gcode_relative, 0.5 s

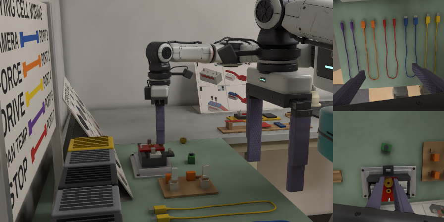R 533 -283 86, 0 0 -100, 9 100 0, 24. L 373 240 181, 0 0 -100, 17 -99 0, 128. Base. Camera 596 852 420, -7 -97 -21, -100 8 -2

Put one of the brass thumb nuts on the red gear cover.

T1 G91 G1 X0.0 Y0.0 Z0.0 A0.0 B0.0 C-62.3 S11.8
